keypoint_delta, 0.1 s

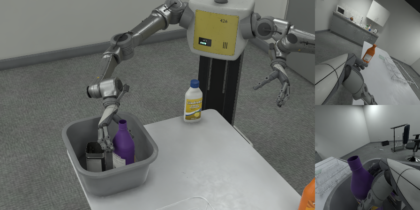R -119 1031 1299, 55 67 -50, -67 0 -74, 92, tips 10 -3 134, 25 106 136, 7 105 136, -11 106 131. L 467 940 1510, -70 49 -52, -64 -9 76, 104, tips 9 10 133, 25 -112 135, 6 -113 135, -11 -113 131. Camera 1200, 1 55 83, 100 -2 0

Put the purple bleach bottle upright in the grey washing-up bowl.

R476461523503500502495501497t500501500i500500500m500500500r500500500 L500500500500500501500499501
